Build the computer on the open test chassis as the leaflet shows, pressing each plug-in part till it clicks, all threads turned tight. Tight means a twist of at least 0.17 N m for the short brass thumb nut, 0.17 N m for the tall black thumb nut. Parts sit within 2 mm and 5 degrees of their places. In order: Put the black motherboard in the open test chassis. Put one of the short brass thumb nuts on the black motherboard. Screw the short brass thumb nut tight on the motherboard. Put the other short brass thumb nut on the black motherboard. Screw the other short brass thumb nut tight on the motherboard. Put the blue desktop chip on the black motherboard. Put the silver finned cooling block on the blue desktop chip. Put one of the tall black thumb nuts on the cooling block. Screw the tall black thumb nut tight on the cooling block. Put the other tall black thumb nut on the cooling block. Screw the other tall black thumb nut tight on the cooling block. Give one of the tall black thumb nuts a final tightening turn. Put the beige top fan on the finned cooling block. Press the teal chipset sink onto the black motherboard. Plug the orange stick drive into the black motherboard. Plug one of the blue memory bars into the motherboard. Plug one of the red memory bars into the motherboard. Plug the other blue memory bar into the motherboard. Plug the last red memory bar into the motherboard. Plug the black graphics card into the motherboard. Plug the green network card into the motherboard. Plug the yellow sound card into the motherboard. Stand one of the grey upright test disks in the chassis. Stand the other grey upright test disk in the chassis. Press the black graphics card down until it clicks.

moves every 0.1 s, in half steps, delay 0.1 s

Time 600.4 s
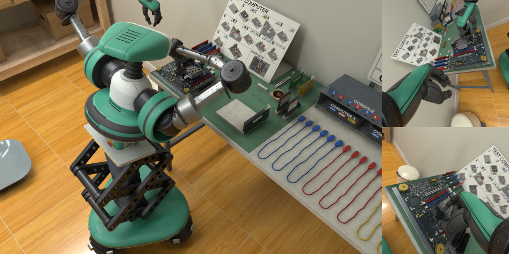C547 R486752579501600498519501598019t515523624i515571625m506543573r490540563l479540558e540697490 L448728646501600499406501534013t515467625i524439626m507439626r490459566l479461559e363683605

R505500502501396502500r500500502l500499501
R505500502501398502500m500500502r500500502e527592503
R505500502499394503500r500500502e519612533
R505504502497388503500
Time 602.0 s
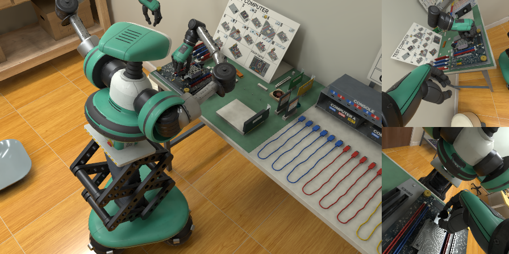C547 R486756580499600499430499428012t515528624i515567625m507543574r490540566l479539559e528716524 L448728646501600499406501534013t515467625i524439626m507439626r490459566l479461559e363683605

Rt500503500
R500498500499508498500t500504500
R503498501499548498500
R506498500500590500500t499500500i500499500e549498437
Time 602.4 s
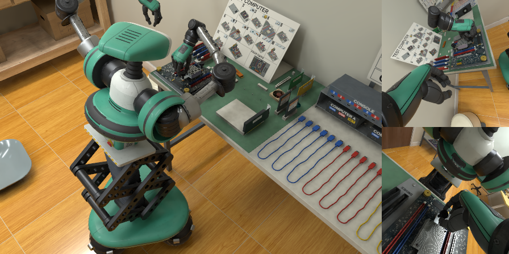C547 R486756581500600499422500438009t515532624i515568625m507543574r490540566l479539559e530717522 L448728646501600499406501534013t515467625i524439626m507439626r490459566l479461559e363683605

R507498497500612500500t501506498i501493499m500500499r500500499
R505498496500618500500t501511496i501486496m500500497r500500497l501500497e556486400
R502498499503620501500t502515495i502482495
R502498499503620501500t501513496i502482495m500500497r500500497e535466395
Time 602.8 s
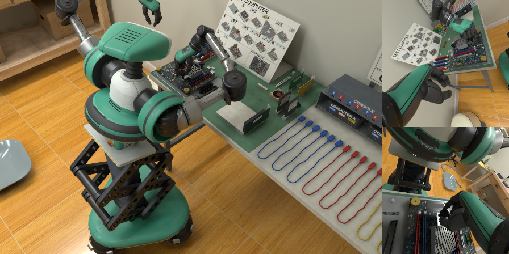C547 R487756580501600499401501514006t516535623i515568625m507544572r490540564l479539557e541714503 L448728645501600499406501534013t515467625i524439626m507439626r490459566l479461559e363684605

R502496499503618501500m500500497r500500497l501501497
R500496500503614501500m500500497e502428420
R500496500503606501500t498513495m500500497r500500497
R498496501503598501500m500500497r500500497l500500498
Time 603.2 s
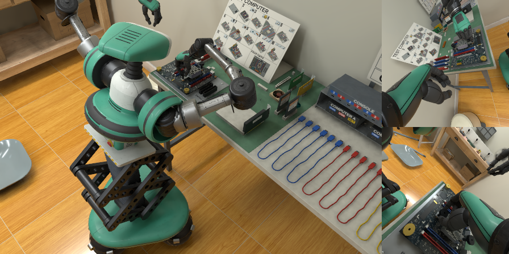C547 R487756579500600498434501575006t517534624i515567625m507544569r490540561l479540554e542701488 L448728645501600499406501534013t515467625i524439626m507439626r490459566l479461559e362683605

R498498501503592501500e459408481
R498496501502590499500m500500497r500501498l500500498
R498498501502592499500t499514495i501487496m500500497r500501498l500501499e454434520
R498498501500600500500t499510497i501491498l500501499
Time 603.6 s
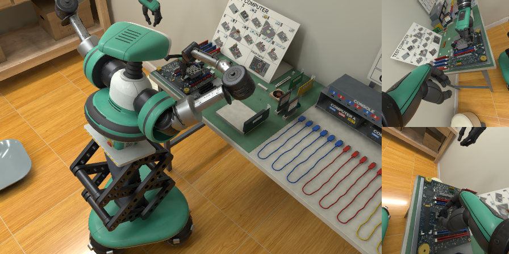C547 R486756579500600499493501600007t516533624i516566625m507544565r490540558l479540552e533685487 L448728646501600499406501534013t515467625i524439626m507439626r490459566l479461559e363683605

R497498503500610500500m500501498r499501499l500501499e446452565
R497498503500616500500t500512496i502489497l500501499e440466585
R497498503500618500500t500514495i502488496r500501499e444488596
R499500503500618500500t501517495i502486496r500502499e443502598
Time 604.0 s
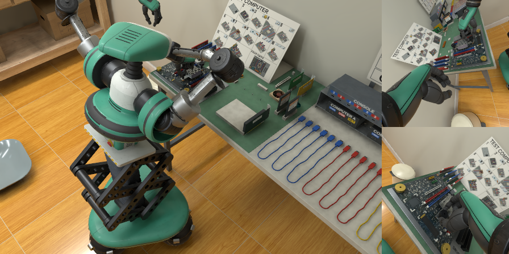C547 R486756580500600499572501569008t515532624i516566625m507545563r490541557l478541551e523678502 L448728646501600499406501534013t515467625i524439626m507439626r490459566l479461559e363683605

R497500503498618501500
R499500503498618501500i501487496
R503500501498618501500t502516495i501488497e459532578
R504500499497584499500t502507498i501494499e490546557
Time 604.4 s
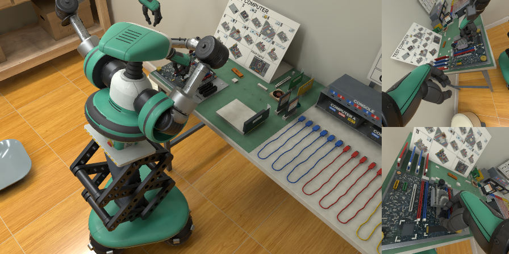C547 R486756580500600500600500493008t513532624i515566625m507545563r490543556l478541551e512681520 L448728646501600499406501534013t515467625i524439626m507439626r490459566l479461559e363683604

R504500499t501500500i501500500e509538529
R504492499498488501500t500499500i500501500e518514497
R503484497499454503500t500499500i500502500e526496473
R499482496499422503500t501499500i500503500e540490453
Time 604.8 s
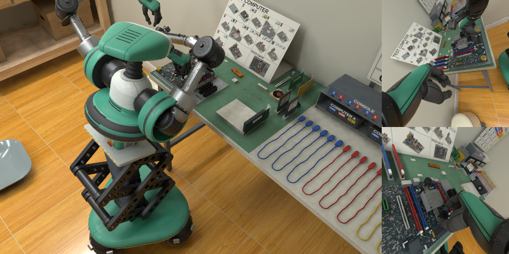C547 R486755581501600500599499486012t513529625i516566625m507545563r490543556l478541551e515685521 L448728646501600499406501534013t515467625i524439626m507439626r490459566l479461559e363683605

R496486495500396500500t500498499i500504500e557498436
R497490497500382500500t501495500m500499502r500499502l500499501e575520427
R500496496500378500500t501495500i500501500m500499506r500497503l500499503e585538414
R503498497500378500500t501496500i499500500m500498507r500498506l500499503
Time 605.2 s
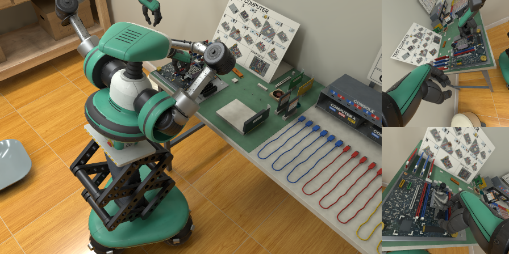C547 R486752580501600499583500556016t514526624i516570625m507544564r490542557l478541551e528688506 L448728646501600499406501534013t515467625i524439626m507439626r490459566l479461559e363683605

R503500497500378500500m500499507r500500504l501499505e576562407
R503500497501384502500i500501500m499500505r500500503
R506500498501390502500i500501500m500500502r500500502l500500503e546566434
R506502500501394502500m500501502r500500502l500500502
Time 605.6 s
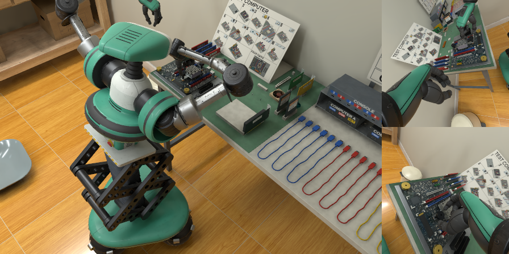C547 R486752579501600499513501599019t514523624i515571625m506543572r490541562l479540557e541700490 L448728646501600499406501534013t515467625i524439626m507439626r490459566l479461559e363683605

R505500502501396502500m500501502r500500502l500500502
R503500503499396503500r500500502e522592509
R503500503499390503500r500500502e511606541
R503504501497382503500l501500501
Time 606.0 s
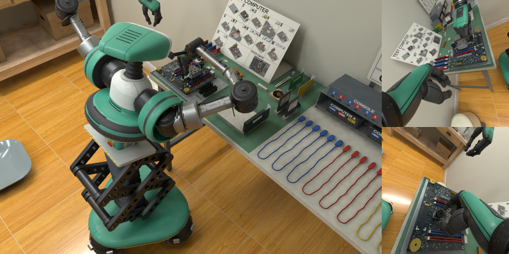C547 R487752580502600499443502582020t514523624i515571625m506544574r490541565l478540559e545717491 L448728646501600499406501534013t515467625i524439626m507439626r490459566l479461559e363683605

R501502502499378503500t501500500
R499500503499378503500
R497500503499378503500e456508600
R497502503496378501500e446490601
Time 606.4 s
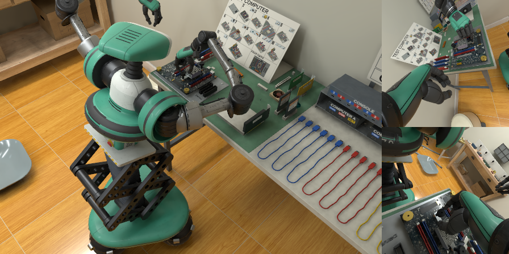C547 R487752580501600500401500510020t515523624i515571625m506544574r490541566l479540559e540726509 L448728646501600499406501534013t515467625i524439626m507439626r490459566l479461559e363683605

R494506500498384501500e444470590
R490512497498396501500t500502500i500498500e448456571
R492514497497426499500t500504500i500495500e460462547
R495514498497458499500e476476526
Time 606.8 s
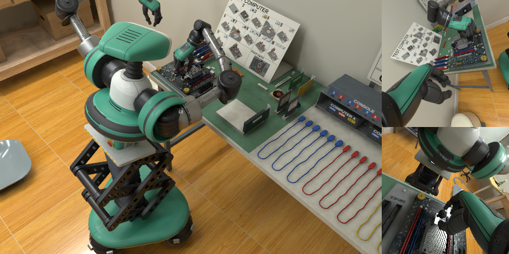C547 R486754580499600500422499438018t515524624i515571625m506544574r490541566l479540559e530719523 L448728646501600499406501534013t515467625i524439626m507439626r490459566l479461559e363683605

R500510500499482498500t500503500i500495500e489488511
R500504500t500503500i500495500e495494504
Rt500503500i500498500
Rt500503500i500500499
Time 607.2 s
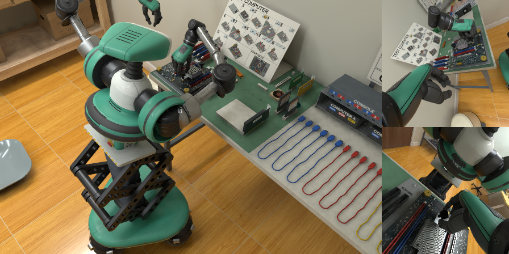C547 R486756580500600499430499428012t515529624i515566626m506544574r490541566l479540559e528717524 L448728646501600499406501534013t515467625i524439626m507439626r490459566l479461559e363683604

Rt500503500
R503500501500522500500t500503500
R505498502500564500500t500503500i500501500e535500457
R506498500500600500500t500504500i500501500
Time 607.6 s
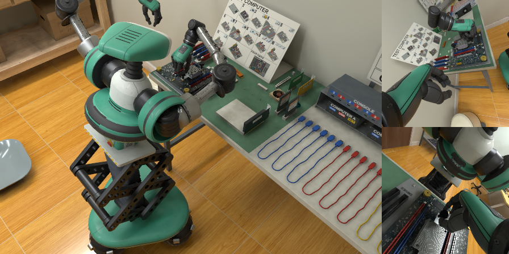C547 R487756581500600499418500443010t515531624i515568625m506544574r490541566l479540559e531718521 L448728646501600499406501534013t515467625i524439626m507439626r490459566l479461559e363683605

R506498498500616500500t500501500i500498500e559494407
R504498499503620501500t501507498i501490498m500500498r500500499l500500499
R502498499503620501500t501512496i502484496m500500497r500500497l500500497e542474396
R499498498503618501500t501514495i502482495m500500497
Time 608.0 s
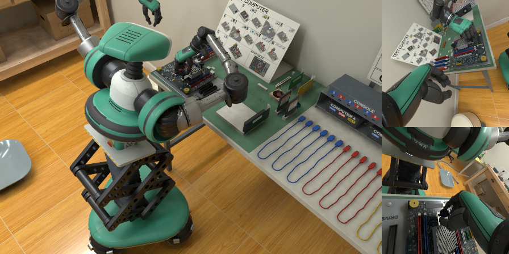C547 R487756580501600499401501512007t516534624i516569625m506544573r490541565l479540559e542715502 L448728646501600499406501534013t515467625i524439626m507439626r490459566l479461559e363683605

R500500500500476500500i502482495m500500497r500500497
Rm500500497r500500497l501500498
Rm500500497l501501498
Rm500500497r500500497l500501498
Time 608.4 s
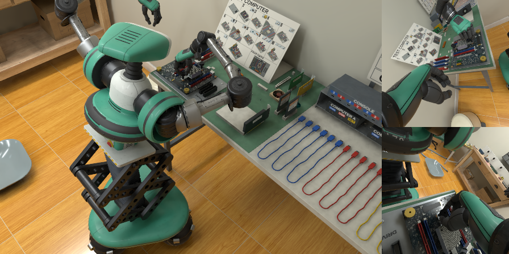C547 R487756580501600499401501512006t517535623i516567625m506544569r490541561l479540556e541717504 L448728646501600499406501534013t515467625i524439626m507439626r490459566l479461559e363683605

Rt498513495m500500497l500500498
R502500499500502500500t499517493i503479493m500500497r500501497l500500498
R498498501500510500500t501525489i504472489m500500497l500500498
R497496499501522502500i505471489m500500497l500501498
